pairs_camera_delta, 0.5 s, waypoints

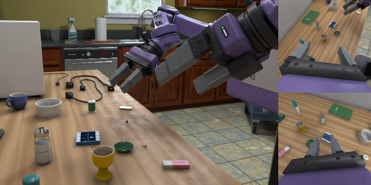R -56 -24 734, -66 69 -30, -70 -41 59, 37. L 75 -22 433, -65 47 59, 72 14 68, 94. Camera 335, 2 -96 -27

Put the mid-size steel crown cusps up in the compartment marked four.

R: position x=+68 y=+111 z=-40 rotation rx=-9.8 ry=+24.7 rz=-1.0 | L: position x=+0 y=+0 z=+0 rotation rx=+0.1 ry=+0.0 rz=+0.0
